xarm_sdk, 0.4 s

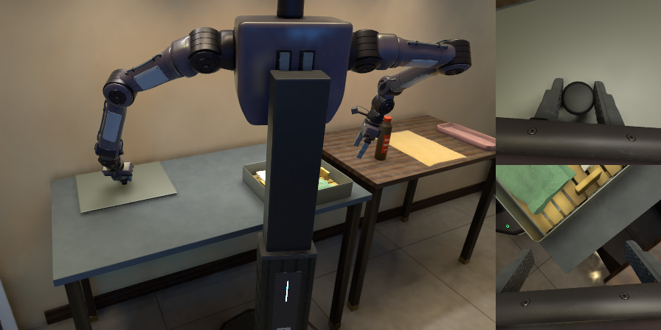R 366 -387 1001, 8 30 -95, 97 -26 0, 110. L 447 586 854, 62 -5 -79, -9 -100 0, 35. Base. Camera -1000 218 1630, 89 -10 -45, -10 -99 2
right.set_servo_cartesian([365.9, -386.9, 1001.5, 179.9, -17.9, 75.2])
right.set_gripper_position(850)
left.set_servo_cartesian([447.4, 585.5, 853.7, -179.9, -38.2, -5.2])
left.set_gripper_position(273)
base.move(0.0, 0.0, 0.0)

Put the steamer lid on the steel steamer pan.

right.set_servo_cartesian([366.0, -386.8, 1001.5, 179.9, -17.9, 75.2])
left.set_servo_cartesian([447.2, 586.4, 862.7, -179.7, -38.3, -5.3])
left.set_gripper_position(3)
base.move(0.1, 0.1, 0.0)
